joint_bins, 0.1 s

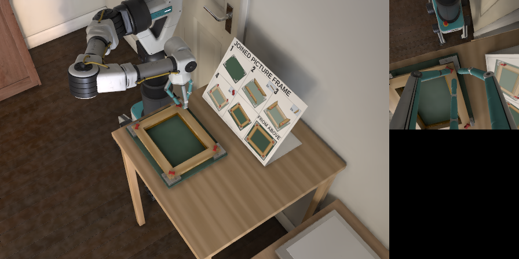R joints 116 38 -104 129 -81 77 -139, 352 -59 905, 4 4 -100, 68 73 5, 24, tips 0 -18 199, 16 9 200, -16 9 200. Torso joints 270. Base. Camera 1371 -647 2322, -50 32 -81, 53 85 1

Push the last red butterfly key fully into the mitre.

127 128 127 128 127 127 128 35 128 128 128 128 128 128 128 128 128 128 128 128 128
